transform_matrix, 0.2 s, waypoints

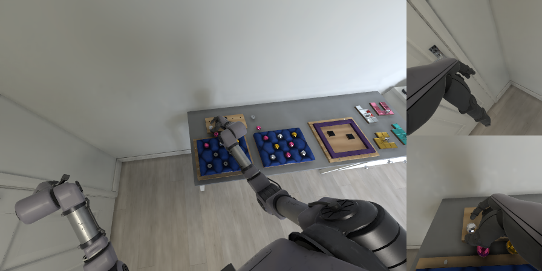R 562 -310 53, 34 48 -81, 74 -67 -8, 23, tips 15 20 125, 23 72 126, 5 44 74, -11 40 66, -27 38 59. L 574 428 168, 15 -3 -99, -71 -70 -9, 96, tips 15 12 123, 26 -105 124, 5 -106 125, -16 -106 122, -40 -102 103. Base. Camera 214 -33 802, 39 -23 -89, -52 -85 0
right matrix: 0.578 0.742 0.340 0.562 0.572 -0.666 0.479 -0.310 0.582 -0.083 -0.809 0.053; gripper: 0.023; thumb: 0.015 0.020 0.125; index: 0.023 0.072 0.126; middle: 0.005 0.044 0.074; ring: -0.011 0.040 0.066; little: -0.027 0.038 0.059
left matrix: 0.693 -0.706 0.146 0.574 -0.711 -0.703 -0.027 0.428 0.122 -0.086 -0.989 0.168; gripper: 0.096; thumb: 0.015 0.012 0.123; index: 0.026 -0.105 0.124; middle: 0.005 -0.106 0.125; ring: -0.016 -0.106 0.122; little: -0.040 -0.102 0.103
base: 0.000 0.000 0.000

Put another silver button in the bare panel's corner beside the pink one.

right matrix: 0.583 0.736 0.345 0.567 0.567 -0.672 0.476 -0.312 0.582 -0.082 -0.809 0.042; thumb: 0.015 0.022 0.125; index: 0.023 0.071 0.126
left matrix: 0.693 -0.706 0.147 0.575 -0.711 -0.703 -0.027 0.428 0.122 -0.086 -0.989 0.169
